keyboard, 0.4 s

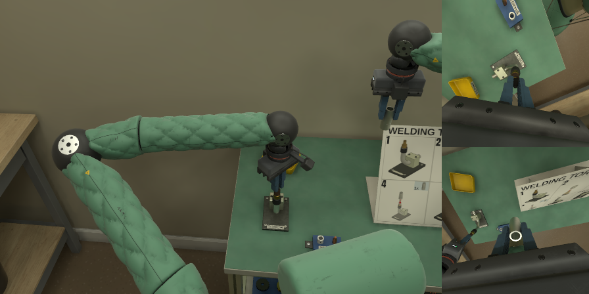R 389 675 821, 0 100 0, 99 0 -13, 24. L 106 861 760, 0 100 0, -79 0 -62, 11. Camera 1038, -4 68 73, 100 6 0

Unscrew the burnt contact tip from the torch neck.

R> x24 L> q47 x11
